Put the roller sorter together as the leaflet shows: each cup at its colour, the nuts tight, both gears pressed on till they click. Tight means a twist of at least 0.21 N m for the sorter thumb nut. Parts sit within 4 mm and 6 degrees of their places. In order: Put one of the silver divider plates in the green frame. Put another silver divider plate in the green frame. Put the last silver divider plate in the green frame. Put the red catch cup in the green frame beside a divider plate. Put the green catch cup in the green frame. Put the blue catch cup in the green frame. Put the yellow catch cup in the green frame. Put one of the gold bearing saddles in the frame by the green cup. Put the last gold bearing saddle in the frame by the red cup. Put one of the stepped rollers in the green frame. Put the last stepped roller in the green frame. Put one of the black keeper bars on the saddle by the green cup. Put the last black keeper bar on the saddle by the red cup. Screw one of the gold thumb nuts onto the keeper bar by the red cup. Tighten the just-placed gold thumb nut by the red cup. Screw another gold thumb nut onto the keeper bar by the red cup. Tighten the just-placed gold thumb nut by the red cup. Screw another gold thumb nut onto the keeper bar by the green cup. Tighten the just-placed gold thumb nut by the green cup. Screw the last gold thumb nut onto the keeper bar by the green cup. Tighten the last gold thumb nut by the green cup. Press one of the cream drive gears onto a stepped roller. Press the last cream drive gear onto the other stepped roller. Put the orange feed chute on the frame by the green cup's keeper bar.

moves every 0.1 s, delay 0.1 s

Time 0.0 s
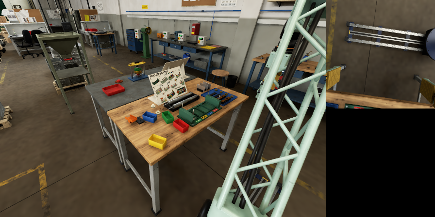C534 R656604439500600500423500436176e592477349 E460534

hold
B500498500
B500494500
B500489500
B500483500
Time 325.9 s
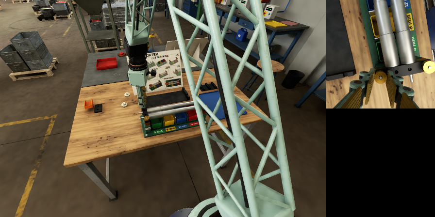C545 R472649408500600499477499403028e506473341 E485545

R500500500501540500500
R500500500500540500500
R500500500499539500500
R500500500500539500500
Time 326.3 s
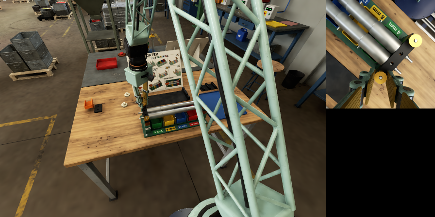C545 R472649408500600500425500434028e506473341 E485545

R500500500500540500500
R500500500500540500500
R500500500500540500500
R500500500500540500500
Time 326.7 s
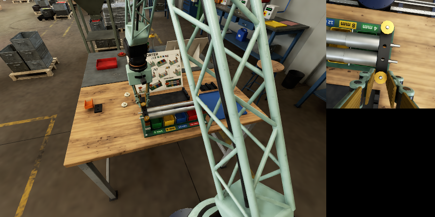C545 R472649408500600500401500490028e506473341 E485545

R500500500500539500500
R500500500500539501500
R500500500500540500500
R500500500500540500500
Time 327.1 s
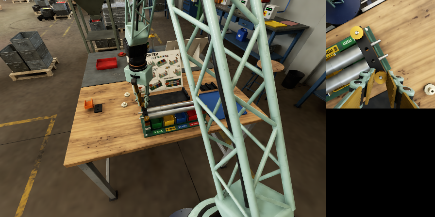C545 R472649408500600500413500549028e505473341 E485545

R500500500500539500500
R500500500500539500500
R500500500500540500500
R500500500500540500500
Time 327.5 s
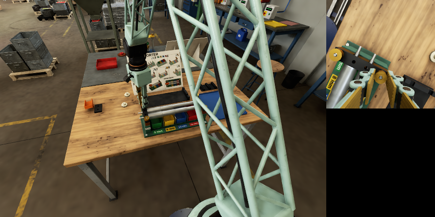C545 R472649408500600500450500587028e505473341 E485545

R500500500500540500500
R500500500500539500500
R500500500500539500500
R500500500501540500500
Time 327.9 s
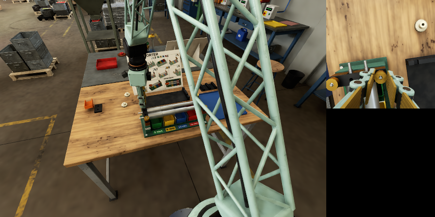C545 R472649408501600500517500598028e505473341 E485545

R500500500501540500500
R500500500500538500511
R500500500500529500500
R500500500500517500500
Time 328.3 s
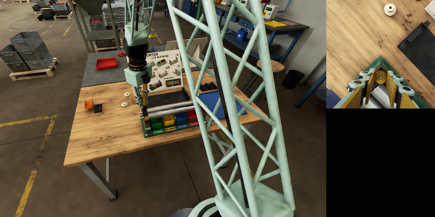C545 R472649408500600500569500572029e505473341 E485545

R500500500500499500500
R500500500500482500500
R500500500500470500500
R500500500500464500500
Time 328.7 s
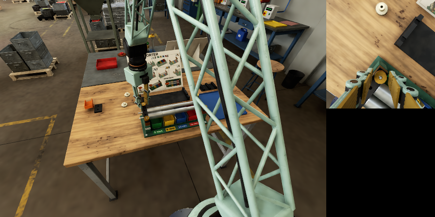C545 R472649408500600500567500574040e505473341 E485545

R500500500500462500500
R500500500500461500500
R500500500500461500500
R500501500500462500500
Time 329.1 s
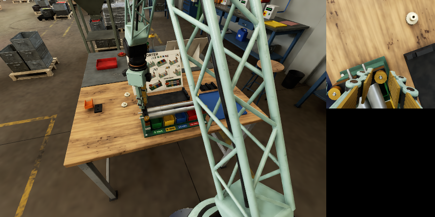C545 R472649408500600500515500599040e505473341 E485545

R500500500500462500500
R500500500500461500500
R500500500500461500500
R500500500500462500500
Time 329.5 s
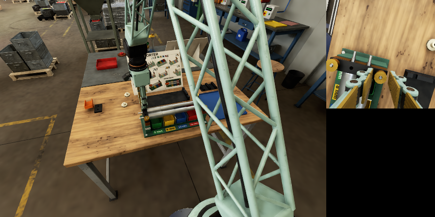C545 R472649408500600500449500586040e505473341 E485545

R500500500500462500500
R500500500500462500500
R500500500500462500500
R500500500500461500500
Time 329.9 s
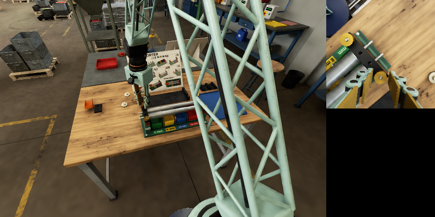C545 R472649408500600501413500550040e506473341 E485545

R500500500500461500500
R500500500500462500500
R500500500500462500500
R500500500500462500500
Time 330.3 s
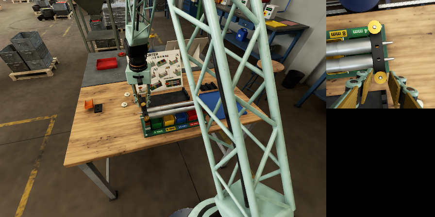C545 R472649408499600500401499484040e506473341 E485545

R500500500500462500500
R500500500500461500500
R501500500500461500500
R501500500500462500500
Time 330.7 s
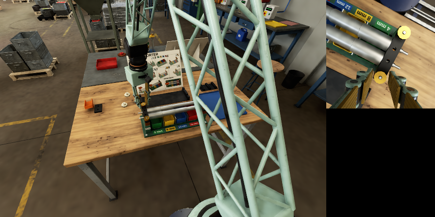C545 R472649408499600500428499431040e506473341 E485545

R500500500500462500500
R500500500500462500500
R500500500501461500500
R500500500501463500460
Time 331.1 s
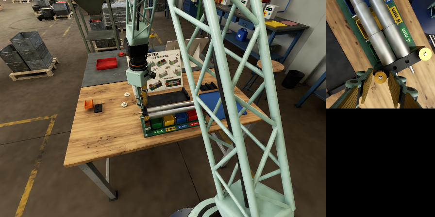C545 R472649408499600500479499402040e506473341 E485545

R500500500500472500500
R500500501500482500500
R500500500500491500500
hold
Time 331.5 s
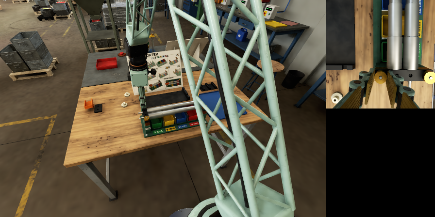C545 R472649408499600500517500401029e506473341 E485545

hold
hold
hold
R500500500500510500500
R500500500500521500500
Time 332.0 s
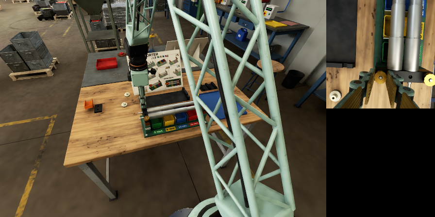C545 R472649408499600500516500401029e506473341 E485545

R500500500500529500500
R500500500500534500500
R500500500500536500500
R500500500500536500500
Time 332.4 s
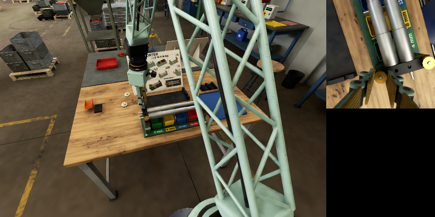C545 R472649408499600500476500403029e506473341 E485545

R500500500500536500500
R500500500500534500500
R500500500500525500500
R500500500500516500500
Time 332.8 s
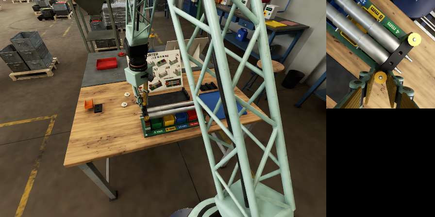C545 R472649408499600500429500430029e506473341 E485545

R500500500500513500500
R500500500500512500500
R500500500500512500500
R500500500500512500500
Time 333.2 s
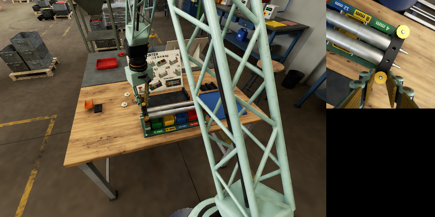C545 R472649408499600501414500450029e506473341 E485545

R500500500500512500500
R500500500500512500500
R500500500500512500500
R500500500500512500500
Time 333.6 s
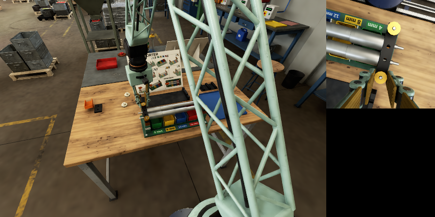C545 R472649408500600501406500467029e506473341 E485545

R500500500500512500500
R500500500500512500500
R500500500500513500500
R500500500500514500500
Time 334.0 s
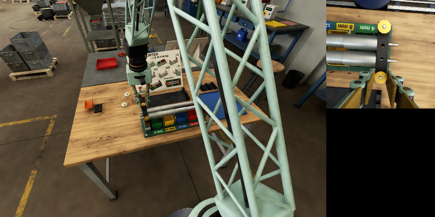C545 R472649408500600501401500485029e506473341 E485545

R500500500500517500500
R500500500500518500500
R500500500500518500500
R500500500500519500500
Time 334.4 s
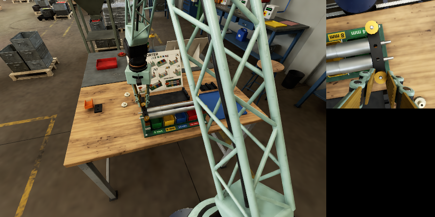C545 R472649408500600501401500511029e506473341 E485545

R500500500500519500500
R500500500500518500500
R500500500500519500500
R500500500500518500500
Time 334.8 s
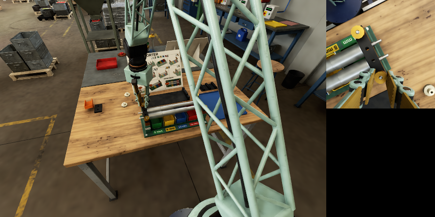C545 R472649408500600501408500540029e505473341 E485545

R500500500500513500500
R500500500500509500500
R500500500500496500500
hold
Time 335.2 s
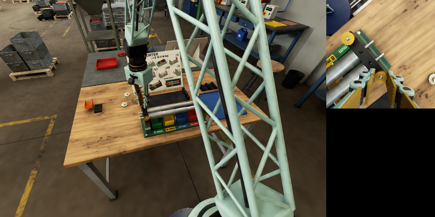C545 R472649408500600501416500554029e505473341 E485545

hold
hold
hold
R500500500500510500500
R500500500500520500500
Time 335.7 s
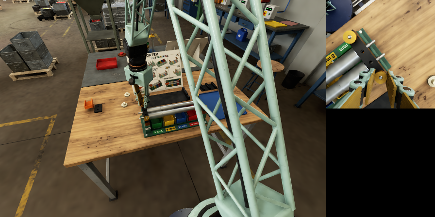C545 R472649408500600501413500549029e505473341 E485545

R500500500500526500500
R500500500500529500500
R500500500500531500500
R500500500500529500500
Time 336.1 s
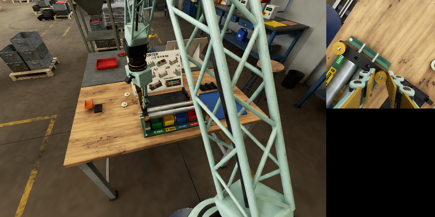C545 R472649408501600501437500577029e505473341 E485545

R500500500500524500500
R500500500500518500500
R500500500500511500500
hold
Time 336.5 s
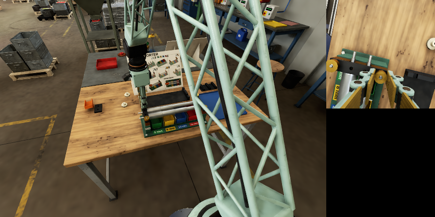C545 R472649408501600500468500595028e505473341 E485545

hold
R500499500500501500512
hold
hold
